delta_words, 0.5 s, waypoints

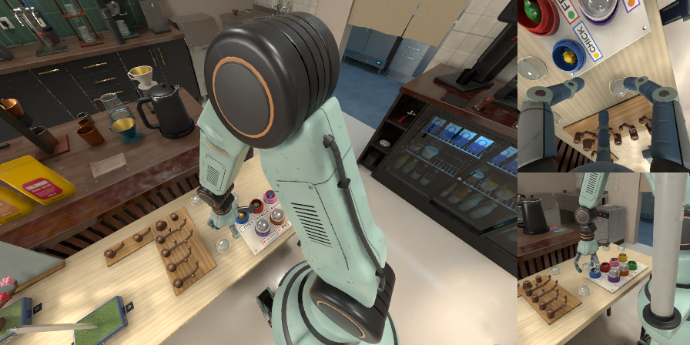R -111 651 267, 1 100 1, -41 1 -91, 66, tips 0 -41 146, 35 21 147, -35 21 147. Base. Camera 754, 0 78 62, 100 0 0

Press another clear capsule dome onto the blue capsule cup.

R left 31 down 25 near 43 tipnear 1 open 1t500500500i501501500m500500500 B500500500
